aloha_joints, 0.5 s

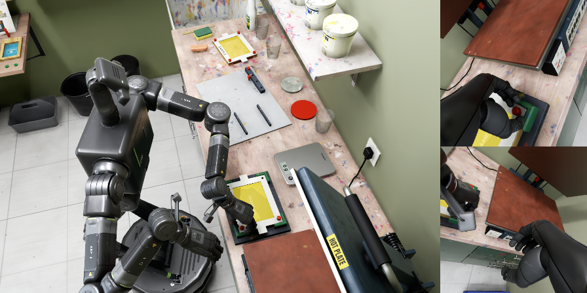R joints 12 70 15 137 68 -95 39, 341 -343 202, 0 0 -100, 100 0 0, 38, tips 15 20 124, 21 74 125, 4 74 126, -12 74 122, -28 76 109. L joints 79 -7 -93 82 42 -78 79, 445 -186 56, 1 0 -100, -96 28 0, 24, tips 15 -28 124, 24 -66 125, 6 -66 125, -10 -40 63, -21 -38 57. Torso joints 366. Base. Camera 494 -835 1383, -10 61 -79, 99 10 -5
[1.374, -0.127, -1.624, 1.433, 0.738, -1.357, 1.376, 0.25, 0.015, -0.028, 0.124, 0.024, -0.066, 0.125, 0.006, -0.066, 0.125, -0.010, -0.040, 0.063, -0.021, -0.038, 0.057, 0.206, 1.213, 0.254, 2.398, 1.195, -1.665, 0.681, 0.40, 0.015, 0.020, 0.124, 0.021, 0.074, 0.125, 0.004, 0.074, 0.126, -0.012, 0.074, 0.122, -0.028, 0.076, 0.109, 0.366, 0.000, 0.000, 0.000]

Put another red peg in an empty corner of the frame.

[1.388, -0.124, -1.608, 1.441, 0.751, -1.372, 1.367, 0.25, 0.015, -0.028, 0.124, 0.024, -0.066, 0.125, 0.006, -0.067, 0.125, -0.010, -0.040, 0.066, -0.021, -0.039, 0.059, 0.206, 1.213, 0.254, 2.398, 1.195, -1.665, 0.681, 0.40, 0.015, 0.020, 0.124, 0.021, 0.073, 0.125, 0.004, 0.073, 0.125, -0.012, 0.075, 0.122, -0.028, 0.076, 0.109, 0.366, 0.000, 0.000, 0.000]
